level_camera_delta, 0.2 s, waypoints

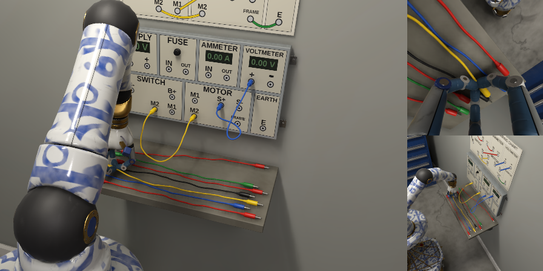R -221 621 932, -7 100 2, -100 -7 4, 0, tips 0 -1 132, 9 6 132, -10 5 132. Base. Camera 1456, 2 47 88, 100 -5 0

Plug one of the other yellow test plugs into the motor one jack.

R510482470506512497500t500502499i498498499m503498499 B500500500
